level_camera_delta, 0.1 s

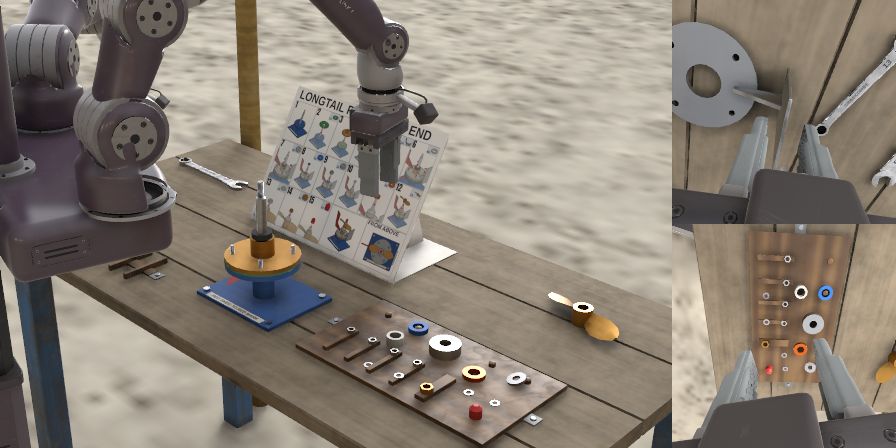R 67 634 1527, 0 100 1, 52 -1 85, 52. L -443 842 2186, 1 100 -1, 64 0 77, 30. Base. Camera 945, 0 42 91, 100 0 0

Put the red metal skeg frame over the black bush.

R500500500 L500515500500500500500 B500500500
